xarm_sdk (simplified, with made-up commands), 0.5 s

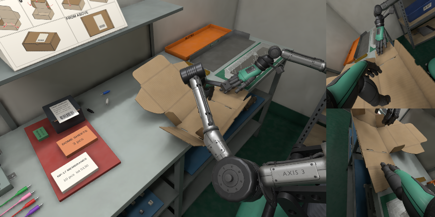R 411 -311 789, -1 -2 -100, 76 64 -2, 31, tips 55 104 74, 26 144 97, 3 156 98, -18 145 97, -40 120 89. L 489 -24 897, 0 0 -100, -7 100 0, 68, tips 15 -5 124, 21 -88 125, 4 -88 125, -12 -89 121, -27 -88 110. Base. Camera 242 603 1470, 43 -61 -67, -83 -55 -3
right.set_servo_cartesian([411.0, -311.2, 789.5, -178.7, 0.3, 130.2])
right.set_gripper_position(274)
right.move_thumb(55.2, 104.0, 74.2)
right.move_index(26.5, 143.8, 96.6)
right.move_middle(2.9, 156.1, 97.9)
right.move_ring(-17.7, 145.3, 97.0)
right.move_little(-39.7, 120.2, 88.6)
left.set_servo_cartesian([488.6, -24.4, 896.7, -179.7, 0.2, -176.0])
left.set_gripper_position(598)
left.move_thumb(15.1, -5.4, 124.4)
left.move_index(20.7, -87.6, 125.3)
left.move_middle(4.0, -88.4, 125.0)
left.move_ring(-12.3, -88.8, 121.3)
left.move_little(-26.9, -87.8, 109.6)
base.move(0.0, 0.0, 0.0)

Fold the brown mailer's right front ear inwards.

right.set_servo_cartesian([380.7, -301.3, 786.8, -177.8, 0.0, 124.4])
right.set_gripper_position(260)
right.move_thumb(56.0, 103.9, 74.4)
right.move_index(26.5, 143.6, 96.9)
right.move_middle(5.5, 153.6, 101.9)
right.move_ring(-17.5, 144.2, 98.1)
right.move_little(-39.9, 122.8, 84.9)
left.set_servo_cartesian([487.0, -24.3, 896.4, -179.7, 0.1, -181.7])
left.move_thumb(15.2, -5.6, 123.6)
left.move_index(20.7, -87.0, 125.3)
left.move_middle(4.0, -88.6, 125.0)
left.move_little(-27.5, -90.5, 108.6)
base.move(0.0, -0.1, 0.0)
